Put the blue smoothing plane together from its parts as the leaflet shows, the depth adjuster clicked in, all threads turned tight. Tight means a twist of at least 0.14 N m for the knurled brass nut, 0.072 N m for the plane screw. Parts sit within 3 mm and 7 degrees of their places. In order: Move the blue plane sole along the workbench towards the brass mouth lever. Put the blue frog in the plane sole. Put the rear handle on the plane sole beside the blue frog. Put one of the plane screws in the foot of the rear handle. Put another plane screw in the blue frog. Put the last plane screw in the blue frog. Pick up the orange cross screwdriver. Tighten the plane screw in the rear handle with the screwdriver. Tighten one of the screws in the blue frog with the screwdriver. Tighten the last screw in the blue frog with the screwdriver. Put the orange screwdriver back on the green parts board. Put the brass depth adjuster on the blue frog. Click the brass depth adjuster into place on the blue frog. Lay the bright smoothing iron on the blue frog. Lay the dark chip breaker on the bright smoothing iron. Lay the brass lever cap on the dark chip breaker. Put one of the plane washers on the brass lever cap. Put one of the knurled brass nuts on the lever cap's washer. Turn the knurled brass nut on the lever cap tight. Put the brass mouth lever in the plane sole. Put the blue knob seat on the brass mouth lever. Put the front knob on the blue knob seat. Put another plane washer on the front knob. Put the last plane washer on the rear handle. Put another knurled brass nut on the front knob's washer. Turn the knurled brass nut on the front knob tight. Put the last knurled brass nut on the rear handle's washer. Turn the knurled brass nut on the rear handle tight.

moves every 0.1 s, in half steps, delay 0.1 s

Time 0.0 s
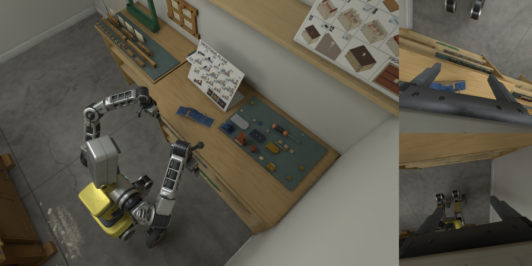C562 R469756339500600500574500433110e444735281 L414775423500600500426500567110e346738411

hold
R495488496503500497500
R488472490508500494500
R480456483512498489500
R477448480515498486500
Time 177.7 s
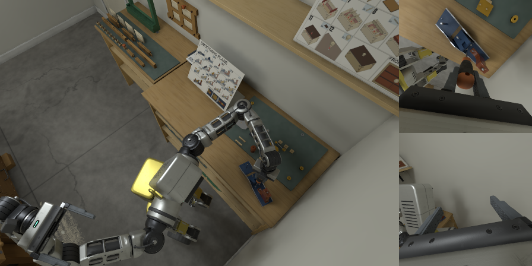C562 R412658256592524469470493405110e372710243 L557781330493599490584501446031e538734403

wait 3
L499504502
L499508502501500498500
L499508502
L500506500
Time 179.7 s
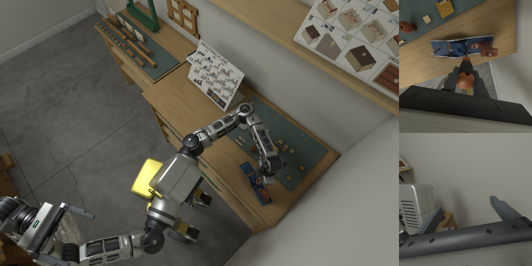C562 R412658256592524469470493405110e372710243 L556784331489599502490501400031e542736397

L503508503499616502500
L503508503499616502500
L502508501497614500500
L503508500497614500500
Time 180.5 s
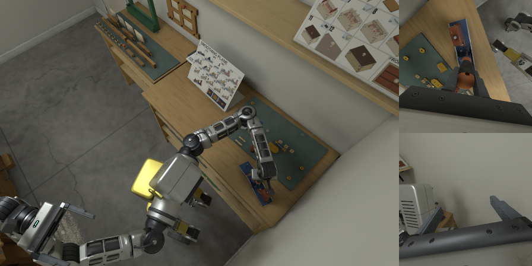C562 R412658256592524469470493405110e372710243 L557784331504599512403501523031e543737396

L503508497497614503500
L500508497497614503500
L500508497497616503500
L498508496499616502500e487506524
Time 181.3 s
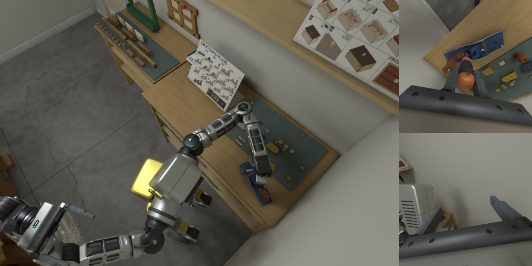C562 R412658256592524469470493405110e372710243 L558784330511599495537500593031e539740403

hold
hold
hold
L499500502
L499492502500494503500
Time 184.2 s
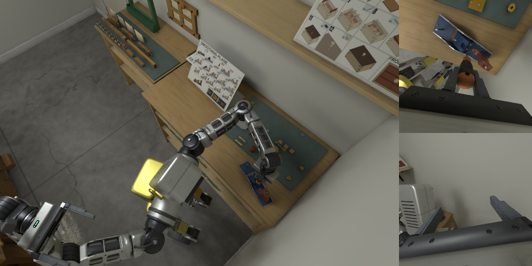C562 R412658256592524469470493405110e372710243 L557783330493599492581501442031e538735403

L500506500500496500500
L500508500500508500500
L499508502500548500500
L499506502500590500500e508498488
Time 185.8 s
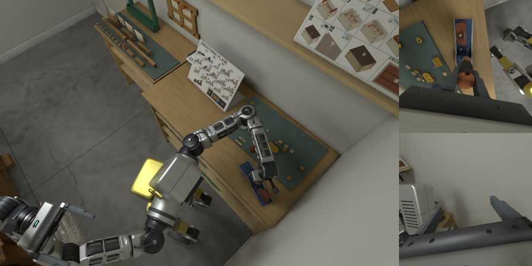C562 R412658256592524469470493405110e372710243 L557784331502599512400501502031e543736395

L503508497497614503500
L500508497497614503500
L501508496497616503500e490506521
L501508496497616503500e487504524
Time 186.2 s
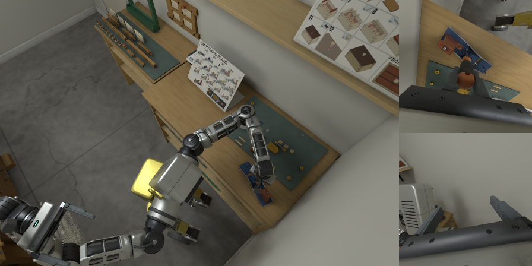C562 R412658256592524469470493405110e372710243 L558784331510599508436501577031e541737398

L498508496499616504500
L498508496499616504500
L498508496499616504500
L497508497500608503500
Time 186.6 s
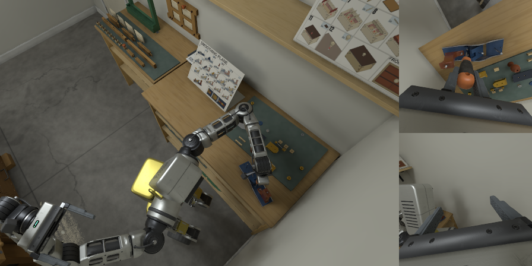C562 R412658256592524469470493405110e372710243 L558784330512599498516500599031e539739403

L497508497500570503500
hold
hold
hold
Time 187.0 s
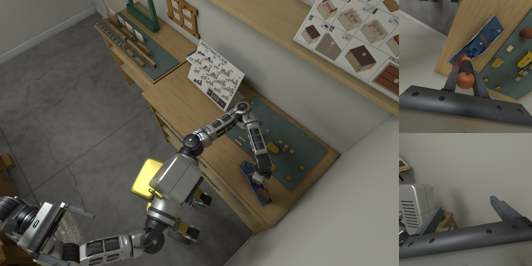C562 R412658256592524469470493405110e372710243 L558784330510599494554500584031e539740404

L499500502
L499492502500494503500
L499492502500454503500e501488498
L499496502500410500500e506484487
L500498503501390498500
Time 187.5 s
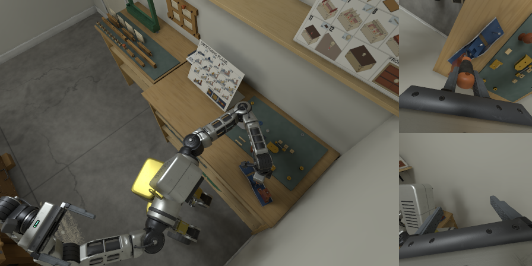C562 R412658256592524469470493405110e372710243 L558783330510599496532501595031e539738402

L500498503500388500500
L500498503498386499500
L499500502498386499500
L497500500500386500500e509488481
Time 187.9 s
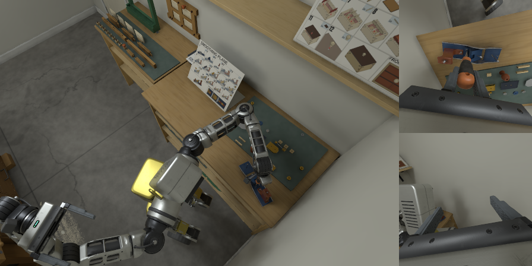C562 R412658256592524469470493405110e372710243 L558783331510599505450501587031e541737399

L496500502500386500500
L499500502501386498500
L497500500500386500500
L497500500500386500500e501494496
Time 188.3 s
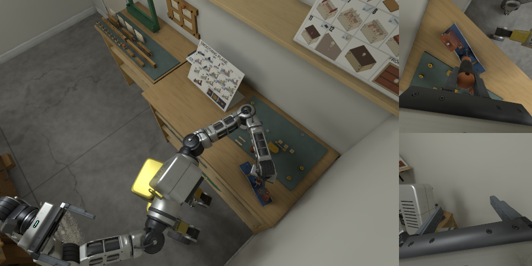C562 R412658256592524469470493405110e372710243 L557783331503599511402500519031e543736395

L497500500498386499500
L497498497500386497500
L497500497500386500500
L498500499500388500500e495496509
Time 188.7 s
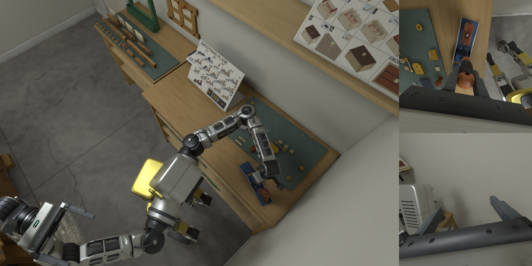C562 R412658256592524469470493405110e372710243 L557783331494599509421501438031e542735396

L498500499500388500500
L500498497500386500500
L500500497500386500500
L501500498500386500500e489496519
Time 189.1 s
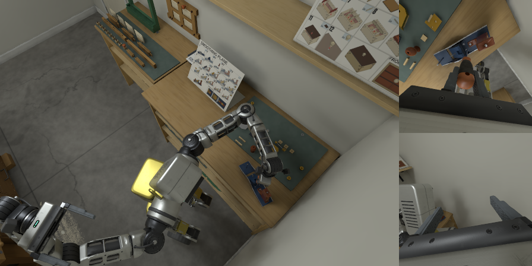C562 R412658256592524469470493405110e372710243 L557783330489599501495500400031e541735399

L500500497500386500500
L500498497500386500500
L501500498500394500500
L503502500500434500500
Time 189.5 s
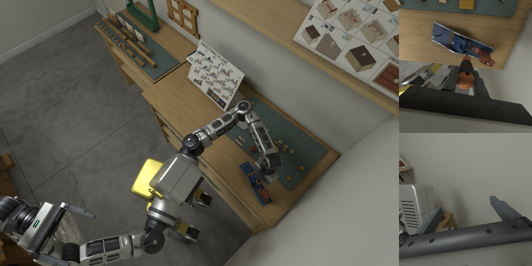C562 R412658256592524469470493405110e372710243 L557783330492599492572500430031e538735403

L501504498502476501500e499494502
L500508500
L500508500500508500500
L499508502500548500500
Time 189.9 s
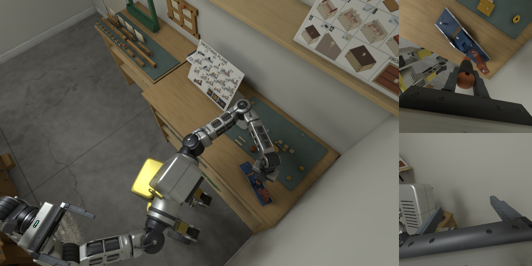C562 R412658255592524469470493405110e372710243 L557784330493599491584501445031e538734403

L499506502501590498500
L499508502501610498500
L500508503500616500500e510500482
L502508504500616500500
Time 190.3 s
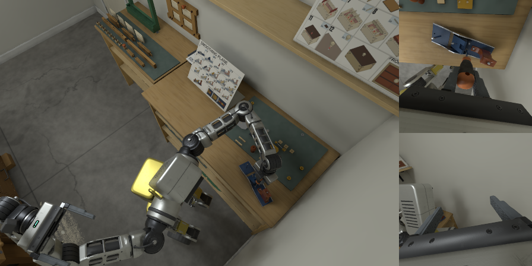C562 R412658256592524469470493405110e372710243 L556784330489599497533501406031e540735399

L502508504498616499500
L503508503498616499500
L503508503498616499500
L504508501497616500500
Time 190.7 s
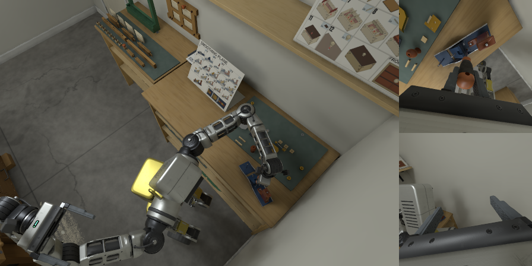C562 R412658256592524469470493405110e372710243 L556784331490599507450501413031e542735396

L503508500497616500500e502500494
L504508498497616500500e500498500
L504508498497616500500
L504508498496616502500
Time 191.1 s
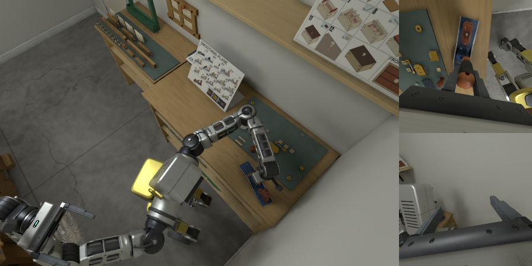C562 R412658256592524469470493405110e372710243 L557784332499599513402501481031e543735395

L503508497497616503500
L503508497497616503500
L501508496497616503500e491508519
L500508497497616503500e489504522
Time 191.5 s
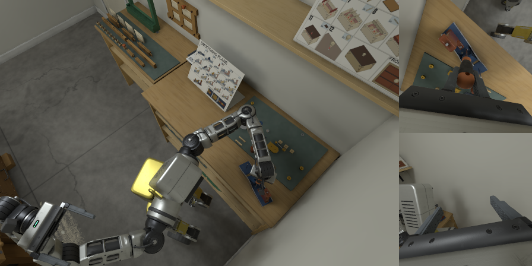C562 R412658256592524469470493405110e372710243 L558784331508599510421501562031e542737397

L500508497497616503500e487506524
L500508497499616504500
L498508496499616504500
L498508496500616503500
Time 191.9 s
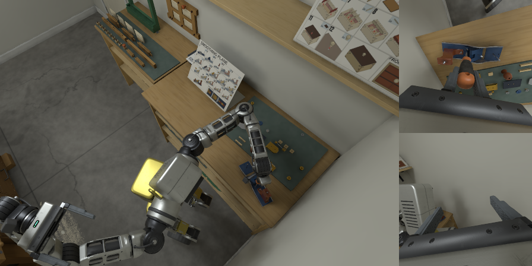C562 R412658256592524469470493405110e372710243 L558784331512599500495500600031e539738402

L497508497500608503500
L497508497500568503500
L498508499500526503500
hold
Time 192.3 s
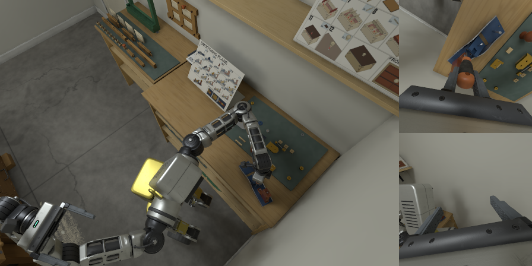C562 R412658256592524469470493405110e372710243 L558784330510599493554500584031e538740404

hold
L497500500
L497494500500492503500
L499492502500454503500e502488494
